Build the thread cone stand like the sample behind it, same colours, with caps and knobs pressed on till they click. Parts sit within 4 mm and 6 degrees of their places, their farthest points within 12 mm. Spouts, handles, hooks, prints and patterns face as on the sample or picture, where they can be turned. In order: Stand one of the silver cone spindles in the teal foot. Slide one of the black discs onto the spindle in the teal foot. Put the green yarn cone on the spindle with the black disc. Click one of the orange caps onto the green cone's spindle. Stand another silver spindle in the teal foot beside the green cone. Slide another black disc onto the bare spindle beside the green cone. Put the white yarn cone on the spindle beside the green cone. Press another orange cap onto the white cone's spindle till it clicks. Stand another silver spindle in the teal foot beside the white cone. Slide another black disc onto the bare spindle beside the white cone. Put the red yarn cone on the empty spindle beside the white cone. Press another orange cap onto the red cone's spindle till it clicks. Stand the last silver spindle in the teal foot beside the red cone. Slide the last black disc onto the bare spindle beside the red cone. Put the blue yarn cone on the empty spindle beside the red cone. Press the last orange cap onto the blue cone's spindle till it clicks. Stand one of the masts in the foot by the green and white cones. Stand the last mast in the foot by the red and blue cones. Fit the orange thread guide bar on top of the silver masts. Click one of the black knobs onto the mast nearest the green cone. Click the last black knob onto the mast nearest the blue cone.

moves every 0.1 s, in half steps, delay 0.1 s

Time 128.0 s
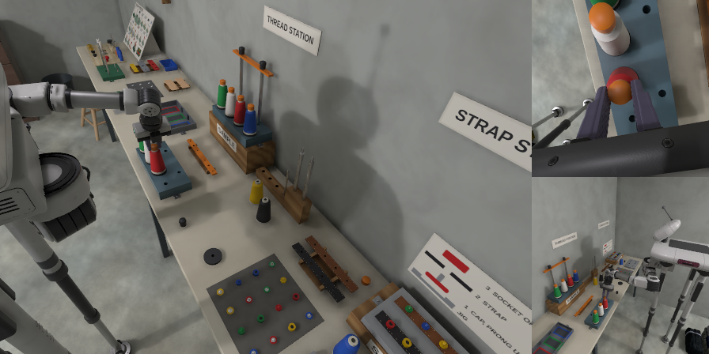C542 R406664473481594529584500555025e335599420

R502504500
R502508500500500500515
hold
hold
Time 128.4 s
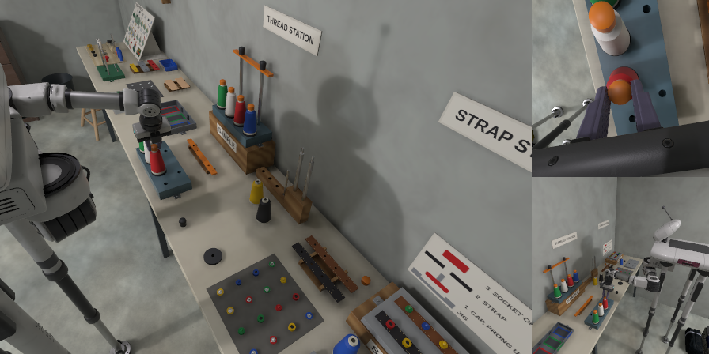C542 R406665473481594529584500555025e335599421

hold
hold
hold
hold
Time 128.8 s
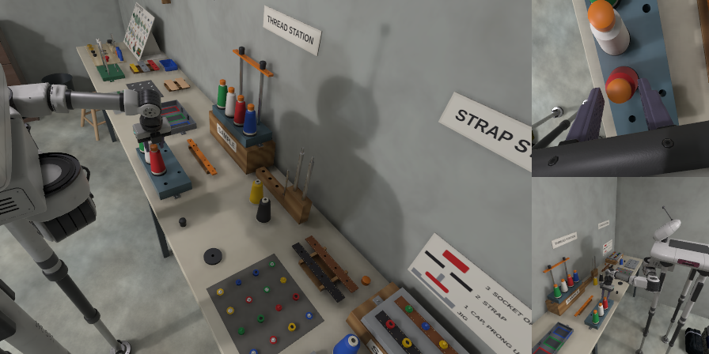C542 R406665473481594529584500554040e335599421

hold
R500476500
R502452500
R512446498498500498500
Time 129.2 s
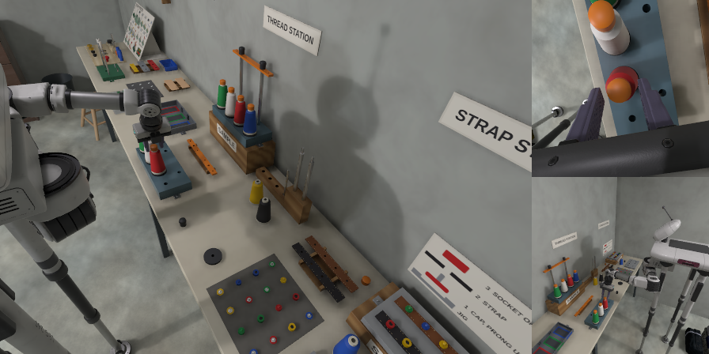C542 R406663473481594529584500554040e335598420

R528454495496500499500
R559466490493500497500
R587476485491500495500
R602484482491500494500
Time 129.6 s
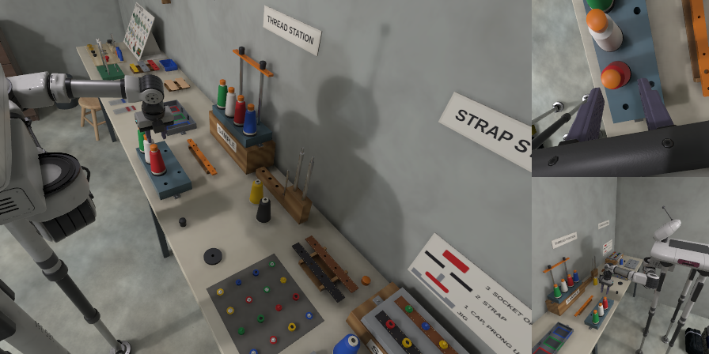C542 R413653472483595526584500554040e340594422

R606492481491500494490e577504555
R608496479489500494500
R608498481488500492500
R608500481488500492500
